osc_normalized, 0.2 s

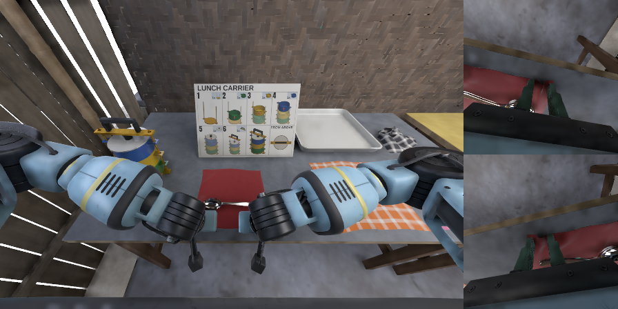R 370 -74 815, 26 0 -96, 0 100 0, 24. L 374 94 815, 27 0 -96, 0 100 0, 25. Base. Head 0 46. Camera 196 0 1306, 70 0 -72, 0 -100 0

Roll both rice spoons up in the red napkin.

[-0.001, 0.017, 0.000, -0.004, -0.003, 0.001, 0.60, -0.001, -0.014, 0.000, 0.000, 0.000, 0.000, 0.62, 0.000, 0.000, 0.000, 0.000, 0.000]
